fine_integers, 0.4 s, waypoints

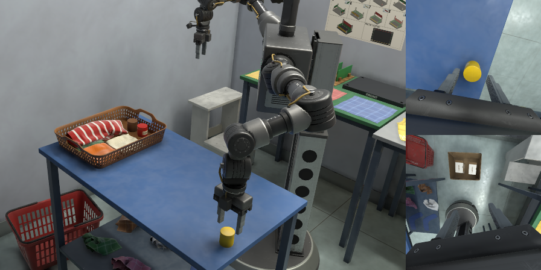R 438 -449 213, 0 0 -100, -26 -97 0, 68. L 178 724 72, 0 0 -100, -81 59 0, 62. Base. Camera 173 1829 947, 9 -88 -47, -99 -13 7
43768,-44916,21266,31111,-4138,21,6751,17840,72405,7233,14286,-27934,1,6188,0,0,0

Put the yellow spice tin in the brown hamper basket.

43811,-44915,21245,31109,-4138,13,6751,18033,72544,3741,14326,-28001,-22,6188,1,3,0
